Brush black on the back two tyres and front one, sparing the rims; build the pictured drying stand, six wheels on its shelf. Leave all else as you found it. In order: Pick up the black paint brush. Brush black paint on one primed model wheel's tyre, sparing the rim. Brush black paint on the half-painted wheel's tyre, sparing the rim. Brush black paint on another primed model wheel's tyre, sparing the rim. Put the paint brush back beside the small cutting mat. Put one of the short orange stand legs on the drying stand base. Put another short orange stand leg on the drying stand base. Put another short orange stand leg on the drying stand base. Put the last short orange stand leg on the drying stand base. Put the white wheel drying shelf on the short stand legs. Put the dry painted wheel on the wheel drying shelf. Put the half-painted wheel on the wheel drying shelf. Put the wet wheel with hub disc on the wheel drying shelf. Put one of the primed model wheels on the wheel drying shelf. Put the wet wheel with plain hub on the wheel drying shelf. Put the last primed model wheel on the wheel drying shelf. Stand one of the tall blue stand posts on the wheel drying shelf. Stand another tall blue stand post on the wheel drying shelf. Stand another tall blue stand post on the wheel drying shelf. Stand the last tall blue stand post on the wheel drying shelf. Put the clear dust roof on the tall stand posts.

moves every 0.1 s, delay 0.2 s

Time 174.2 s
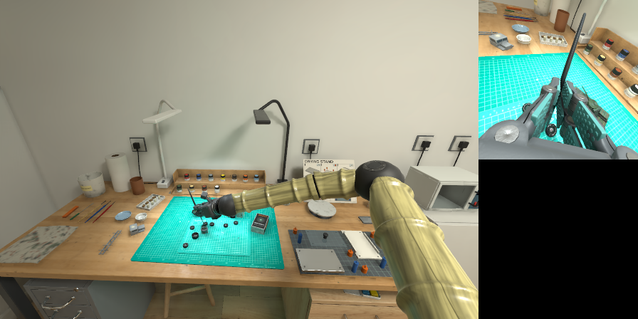C522 R454635432432550554562500578007e596560363

hold
hold
R500492498
R501484495
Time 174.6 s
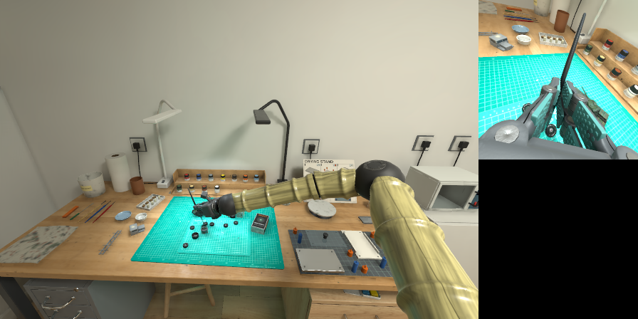C522 R454634432432550554562500578007e596559362

R503482484e508484494
R504486475e512487493
R504491478
R502496484
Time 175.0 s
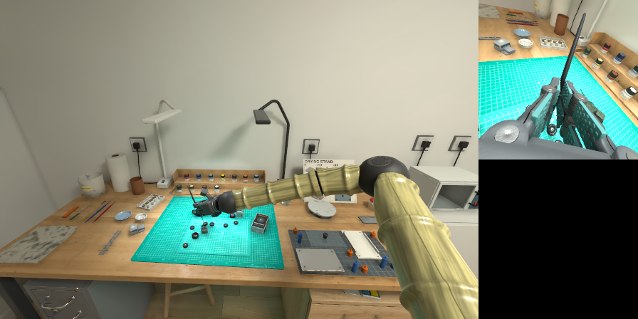C522 R454630430432550554562500578007e598555361

R500499492
hold
R500500500
hold
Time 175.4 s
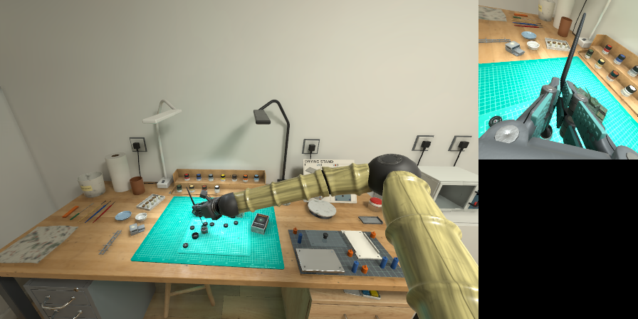C522 R455626421432550554563500578007e601553359

R500501500
R500506499
R501512499
R502513498
R503511498
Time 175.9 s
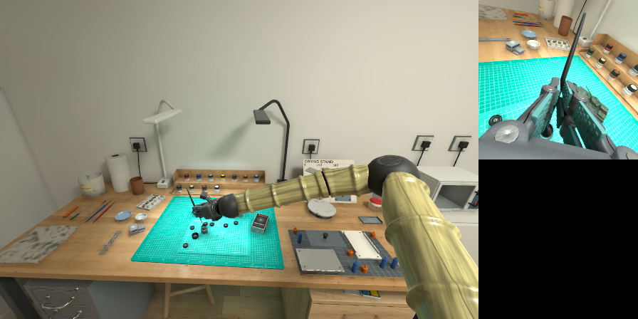C522 R456628421432550554562500578007e601554360

R503510497
R503509496
R502505497
hold
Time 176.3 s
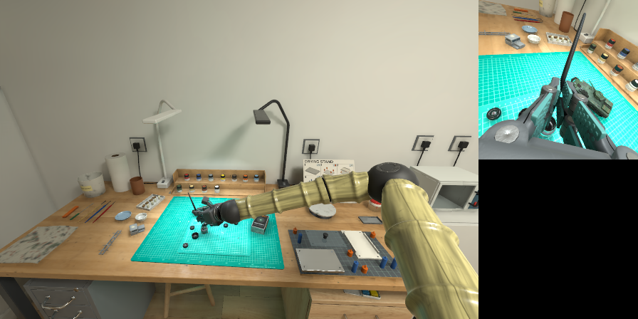C522 R457633421432550554562500578007e603560360

hold
R499499500
R497493503
R494485505
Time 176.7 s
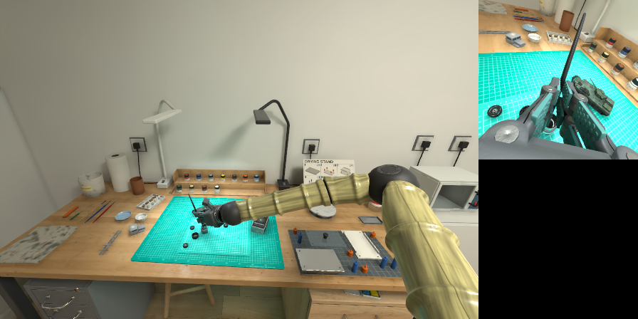C522 R457634420432550554563500578007e604561360

R494479505
R496479507e493477498
R496495518e489490502
R495513528e484506507
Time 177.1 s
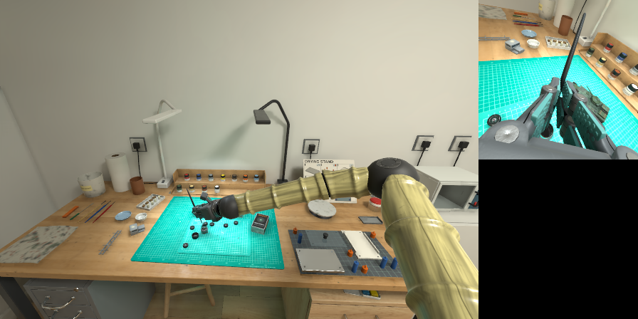C522 R455627422432550554562500578007e602556360

R495521525e486515508
R497517515
R499507506
R500502501
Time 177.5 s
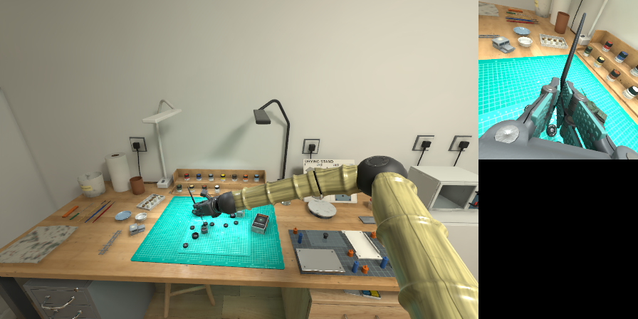C522 R454632431432551554562500578007e596556361

hold
hold
R499500500
R498501500
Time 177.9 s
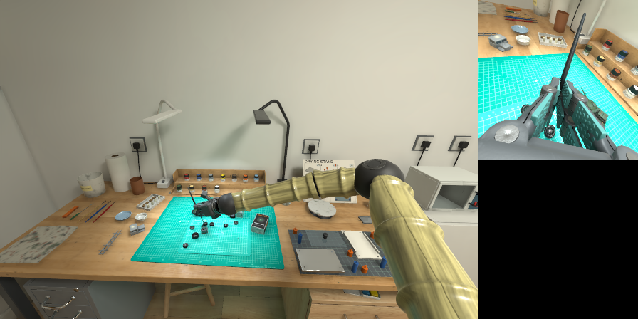C522 R453634433432550554562500578007e595558362

R499503499
R500504499
R500501500
R499497500
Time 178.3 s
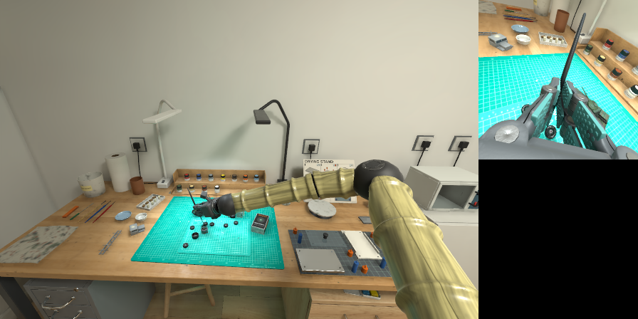C522 R453634433432550554562500578007e595559363

hold
hold
hold
R501499500
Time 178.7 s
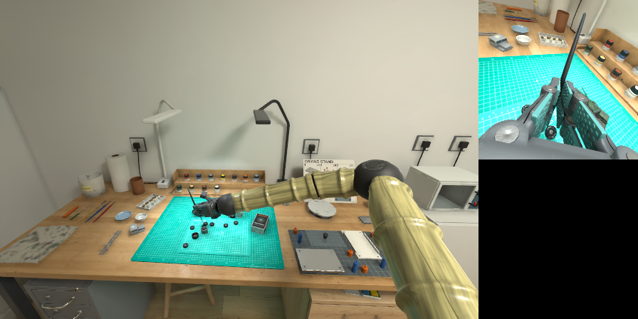C522 R453634433432550554562500578007e595559363

R502499499
R502502499
R500504500
R499501500
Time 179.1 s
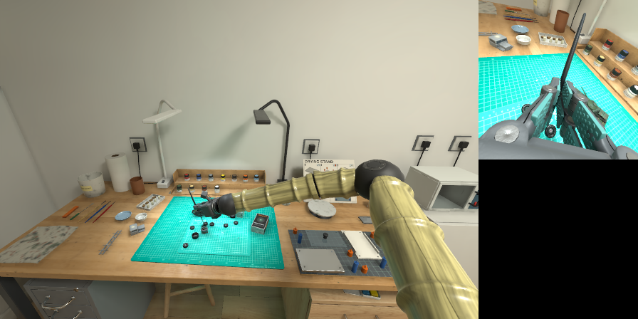C522 R454634432432550554562500578007e596559363

R500497500
R500497500
hold
hold
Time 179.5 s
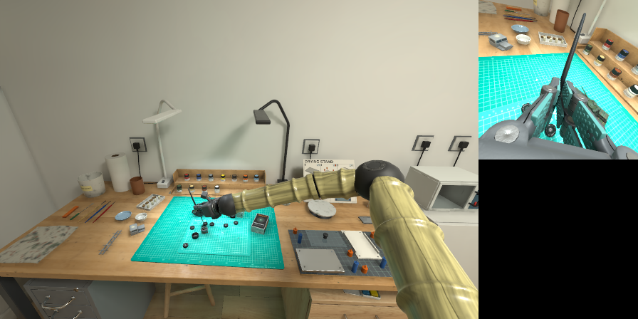C522 R454634432432550554562500578007e596559363

R499500499
R500500498
R500502498
R500503499
R499501500
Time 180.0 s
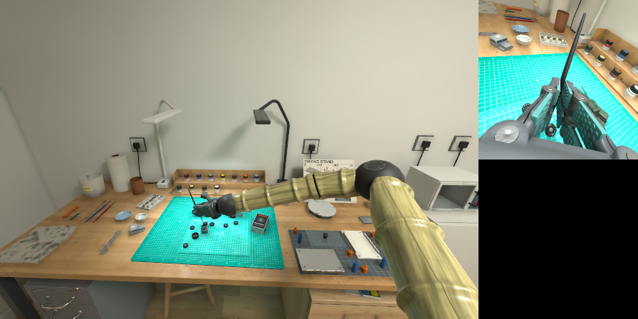C522 R454634432432550554562500578007e596559362

R500497500
R500497500
hold
hold
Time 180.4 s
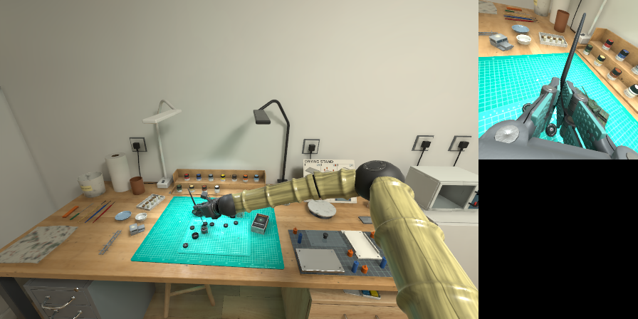C522 R454634432432550554562500578007e596559362

R501500500
R501500499
R501502499
R500503500
R500501500
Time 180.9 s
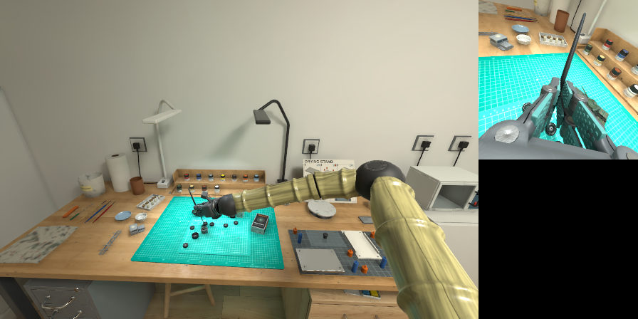C522 R454634432432550554562500578007e596559362

R500497500
hold
hold
hold
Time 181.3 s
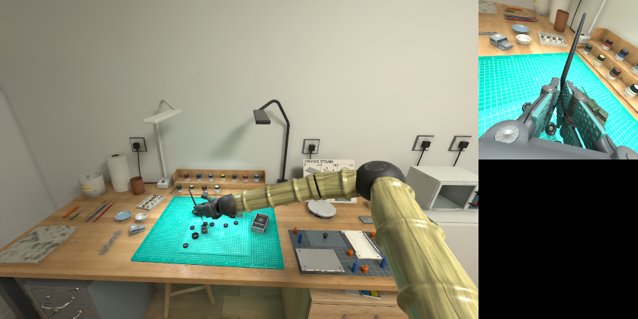C522 R454634432432550554562500578007e597559362

R501500499
hold
R500502500
R500503500
R500500500
